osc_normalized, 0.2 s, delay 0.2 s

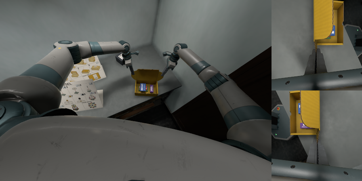R 672 -137 161, -18 22 -96, 98 -3 -19, 2. L 639 132 161, -12 -26 -96, -95 -26 19, 1. Base. Camera 121 12 874, 44 8 -90, 18 -98 0

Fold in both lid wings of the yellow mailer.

[-0.070, 0.032, 0.007, -0.073, -0.055, -0.462, 1.00, -0.065, -0.050, 0.007, 0.077, -0.040, 0.445, 1.00, 0.000, 0.000, 0.000]
